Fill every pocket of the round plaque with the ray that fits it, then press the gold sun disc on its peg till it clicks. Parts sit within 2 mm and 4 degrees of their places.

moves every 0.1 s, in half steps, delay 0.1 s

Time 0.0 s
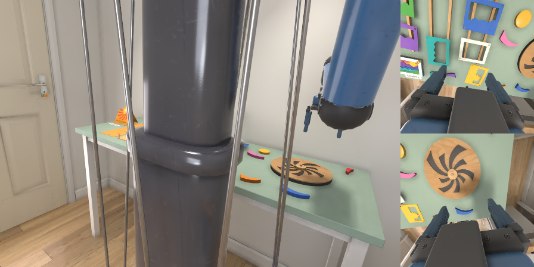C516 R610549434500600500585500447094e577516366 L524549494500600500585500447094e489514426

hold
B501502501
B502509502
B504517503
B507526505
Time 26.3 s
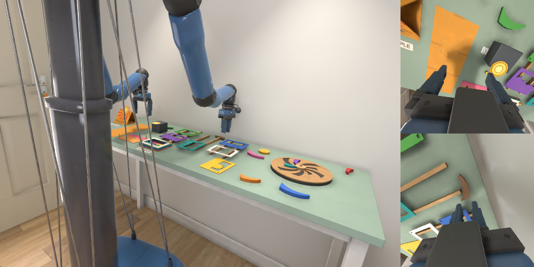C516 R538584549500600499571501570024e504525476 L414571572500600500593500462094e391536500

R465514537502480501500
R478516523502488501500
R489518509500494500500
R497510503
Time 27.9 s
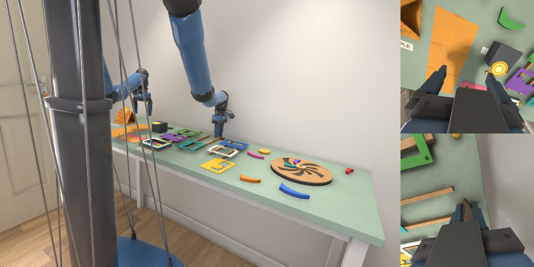C516 R531594556500600500561500579024e502522482 L414571572500600500593499462094e391536500

hold
hold
hold
R500498500500500500488
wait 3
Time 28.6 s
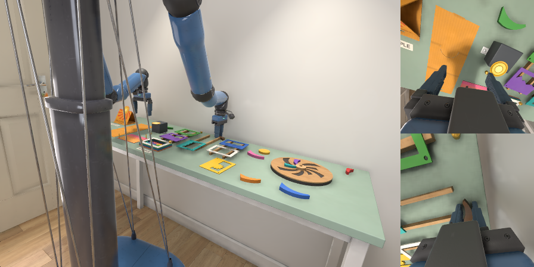C516 R531594556500600500561500579016e502521483 L414571572500600500593499462094e391536500

hold
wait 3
R500480500
R500458500
R502452494500504500500
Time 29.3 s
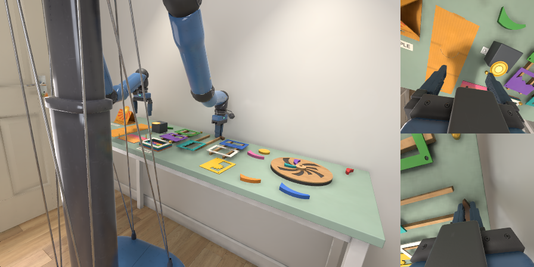C516 R531593556500600500561500579016e502522482 L414571572500600500593499462094e391536500

R509458484500508500500
R530466457499518502500
R549476430497528501500
R562488410500536500500
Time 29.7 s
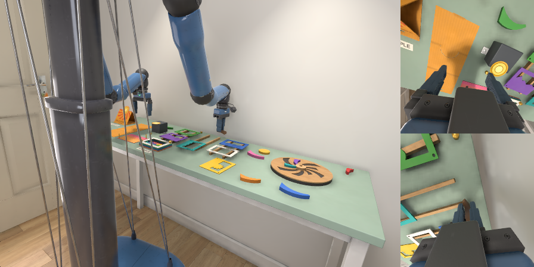C516 R534583552500600500567500574016e502525478 L414571573500600500593499462094e391536500

R567496401500540500500
R567500399498542499500
R568500402498542499500
R568500402498542499500
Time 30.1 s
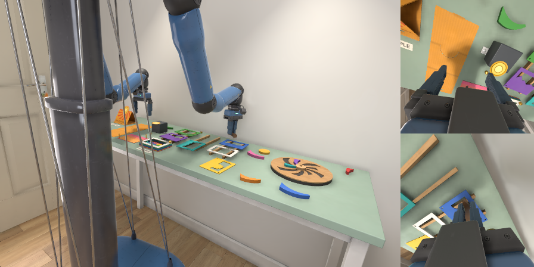C516 R548582531500600500586500552016e504531464 L414570572500600500593499462094e391536500

R567500401498542499500
R567500401498542499500
R568500402500542500500
R568500402500544500500
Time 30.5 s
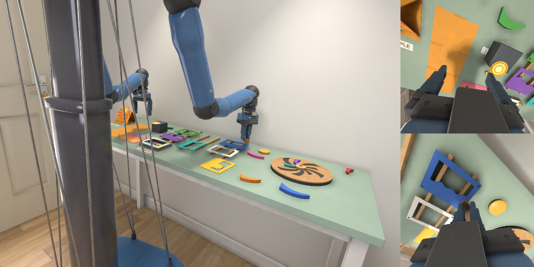C516 R562582509500600500598500522016e506534454 L414571572500600500593499462094e391536500

R568500402498542499500
R568500402499542497500
R568500402499542497500
R566498403498542499500
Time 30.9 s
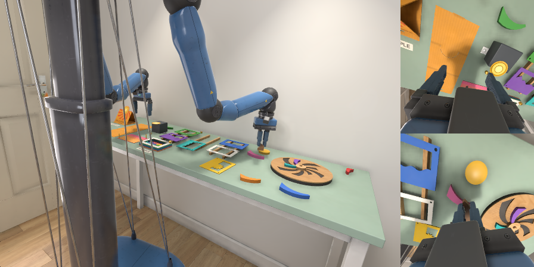C516 R577582487500600500599500489016e509535446 L414571572500600500593499462094e391536500

R568498402500542500500
R568500402500542500500
R568500404498542499500
R561498412498538499500
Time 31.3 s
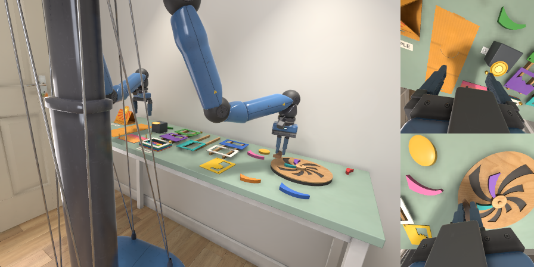C516 R592582465499600501590501457016e517533441 L414571572500600500593499462094e391536500

R551500426500532500500
R539506443501524498500
R527510460499516497500
R516514476498510499500
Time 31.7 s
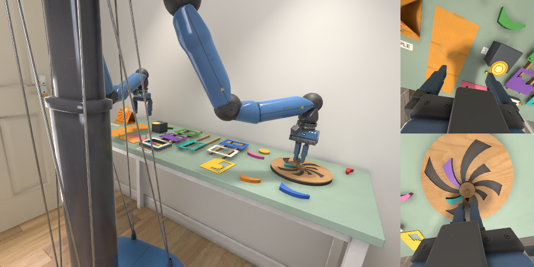C516 R603583448500600501577501436016e525530436 L414571572500600500593499462094e391536500

R508516488
R503512497500502500500
hold
hold
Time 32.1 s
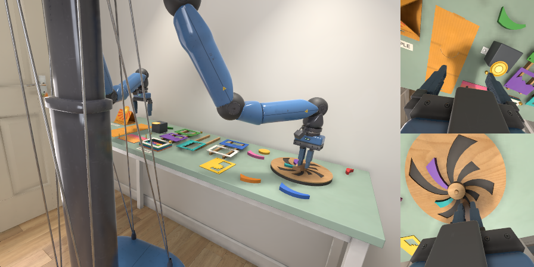C516 R606586445500600500574500433016e526529435 L414571572500600500593499462094e391536500

hold
R498510499
R498520499
R500520500
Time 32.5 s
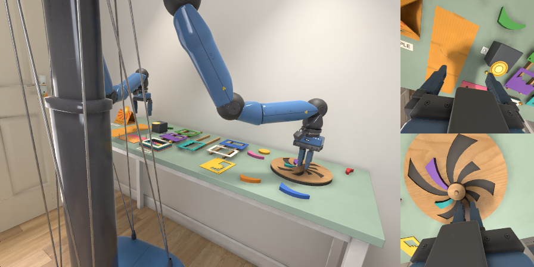C516 R605587445500600500574500433016e526529435 L414571572500600500593499462094e391536500

R500514500
R501508503
R501506503
R500504500
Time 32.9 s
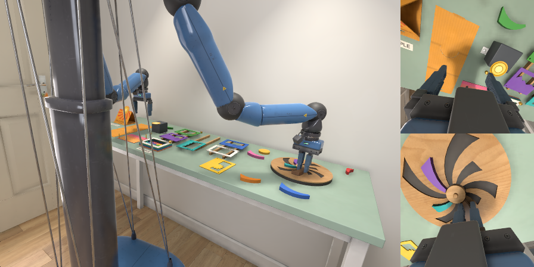C516 R606590445500600500574500433016e526529435 L414571572500600500593500462094e391536500

R499504497
R499504497
R500504500
hold
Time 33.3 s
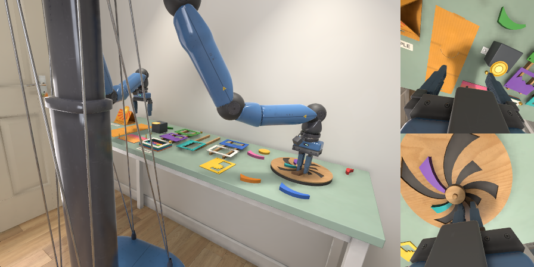C516 R606591445500600500574500433016e526529435 L414571572500600500593499462094e391536500

hold
R500500500500500500522
hold
hold
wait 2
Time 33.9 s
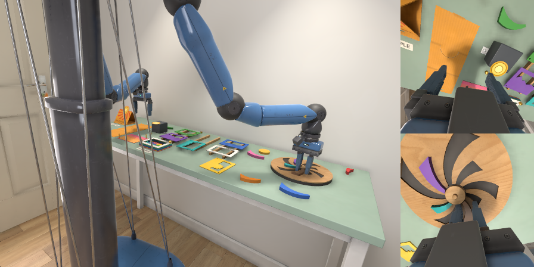C516 R606591445500600500574500433032e527529435 L414571572500600500593499462094e391536500

hold
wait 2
R500484500
R498470499500498500500
R492464491500492500500
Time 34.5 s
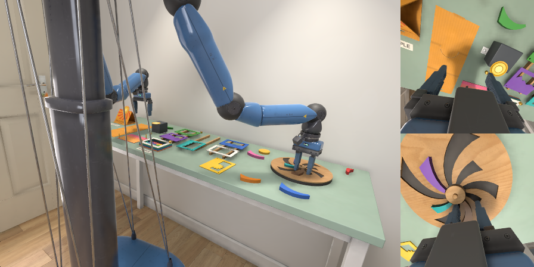C516 R606590445500600500574500433038e526529435 L414571572500600500593500462094e391536500

R483466482500482500500
R464478461500458500500
R446492439500436500500
R430500422500420500500
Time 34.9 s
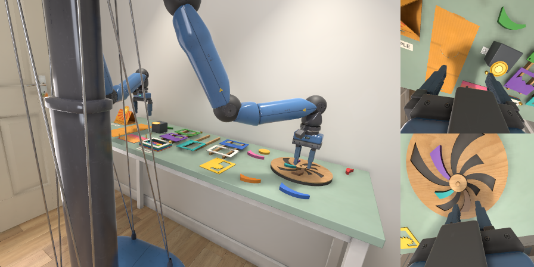C516 R601584440500600500584500446038e522531434 L414571572500600500593500462094e391536500

R422500415500410500500
R426500420500414500500
R437502432499426502500
R451510449497442501500
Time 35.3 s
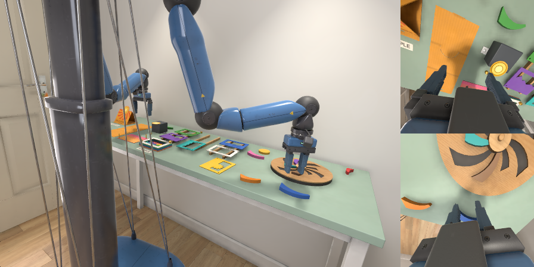C516 R584583421501600501599499513038e504538428 L414570572500600500593499462094e391536500

R467516465498458499500
R480520477500476500500
R491518489499488502500
R495512494
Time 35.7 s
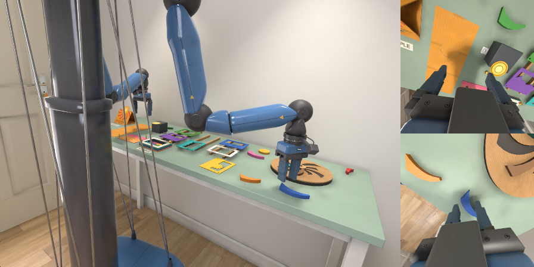C516 R577586415500600500592499539038e499539427 L414571572500600500593499462094e391536500

hold
hold
hold
R499516502
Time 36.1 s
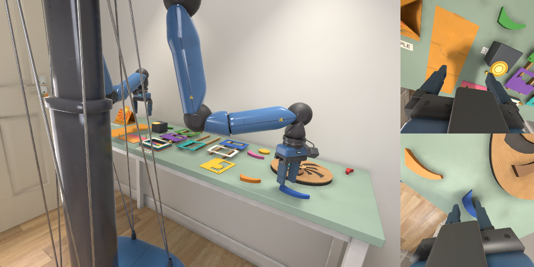C516 R577588414500600500591500540038e499539427 L414571572500600500593499462094e391536500

R499534502
R498532499
R500520500501500498500
R500510500
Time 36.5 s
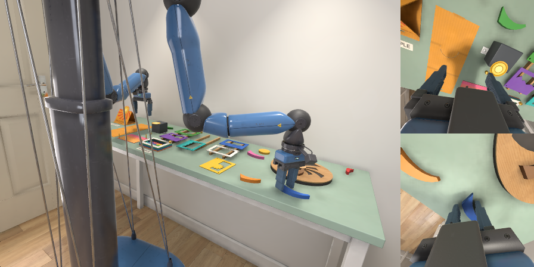C516 R577594414500600500591500540038e498539427 L414571572500600500593499462094e391536500

hold
hold
R500498500500500500484
hold
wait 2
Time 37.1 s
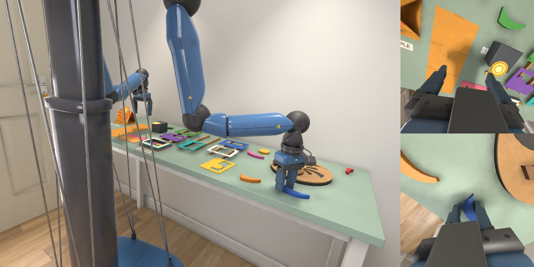C516 R576594414500600500591500540038e498539427 L414571572500600500593499462094e391536500

hold
hold
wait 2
R500484500
R501468503
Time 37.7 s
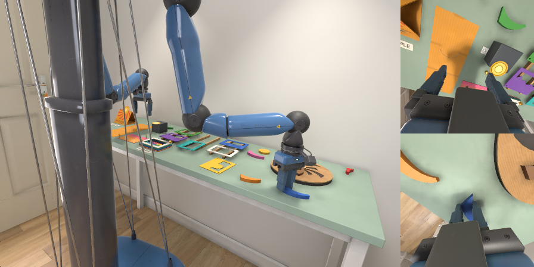C516 R577594414500600500591500540025e498539427 L414571572500600500593499462094e391536500

R503460509500504500500
R508458521500510500500
R519460548500518500500
R529466574499528502500
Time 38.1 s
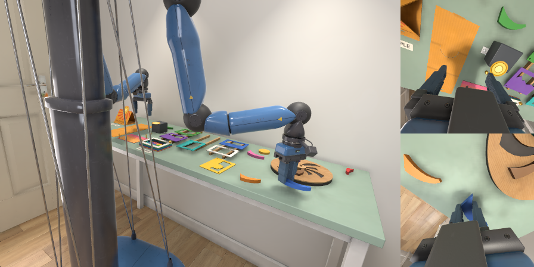C516 R578585418501600500594499535025e500539428 L414571572500600500593499462094e391536500

R536482593499538502500
R540494605502542501500
R543498610503544499500
R543500612501544498500
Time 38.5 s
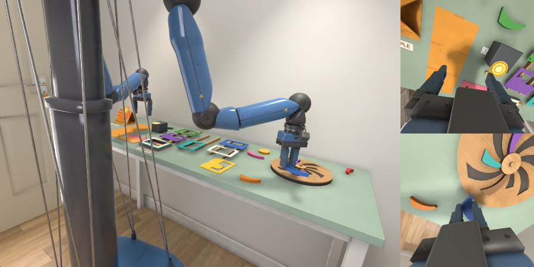C516 R585582436500600499599500511025e507537432 L414571572500600500593500462094e391536500

R543500610500544500500
R542498607502544501500
R538498598503540499500
R534502586501534498500
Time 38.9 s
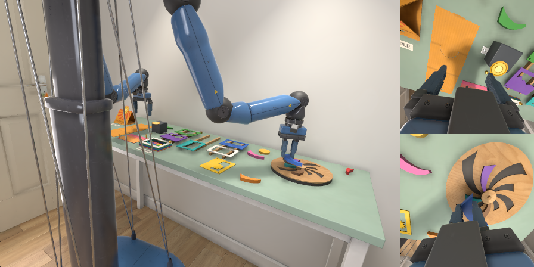C516 R595582460499600499598500478025e519532440 L414571572500600500593500462094e391536500

R526506565501526498500
R517510545503520499500
R509516526502512501500
R505518512500504500500
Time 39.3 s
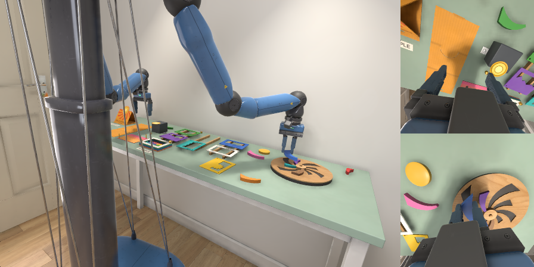C516 R601583475500600500591500458025e526528447 L414571573500600500593500462094e391536500

hold
R500502500
hold
hold
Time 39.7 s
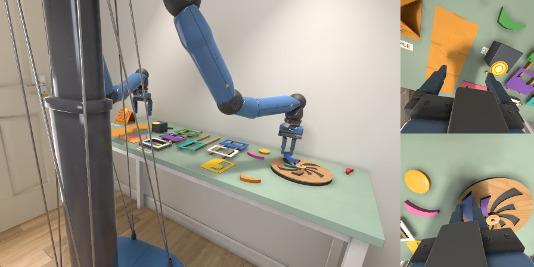C516 R602586477500600500590500456025e527527448 L414571572500600500593500462094e391536500

R500510500
R500522500
R500520500
R500514500
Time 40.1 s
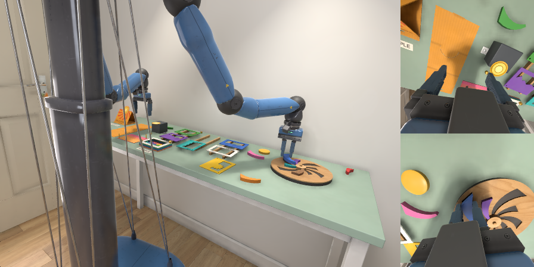C516 R601589477500600500590500456025e527527448 L414571572500600500593499462094e391536500

R501510498
R501504498
R498502499
R497504501
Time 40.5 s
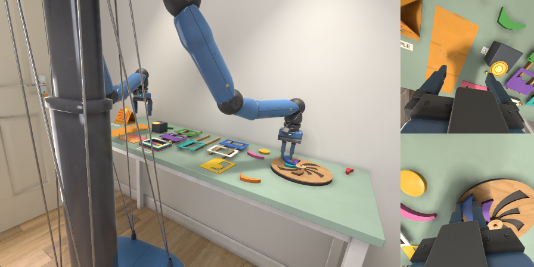C516 R602591477500600500590500456025e527527448 L414571572500600500593499462094e391536500

R499506502
R500504500
hold
hold
R500502500500500500515
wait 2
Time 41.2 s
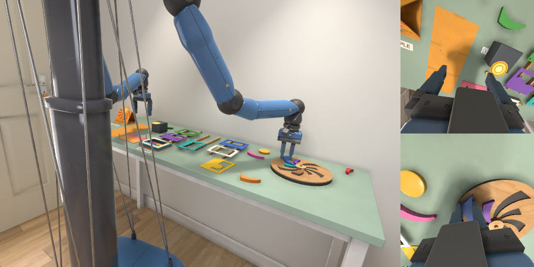C516 R602591477500600500590500456025e527527448 L414571572500600500593499462094e391536500

hold
hold
hold
R501492498
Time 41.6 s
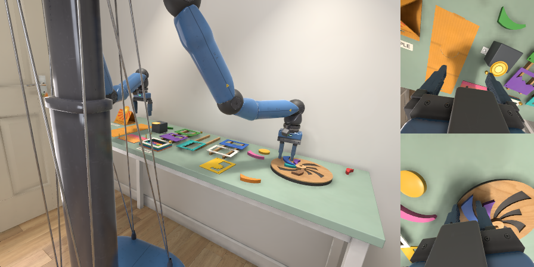C516 R602592477500600500590500456040e527527448 L414571572500600500593500462094e391536500

R500480500
R500472500
R500468500
R500474500
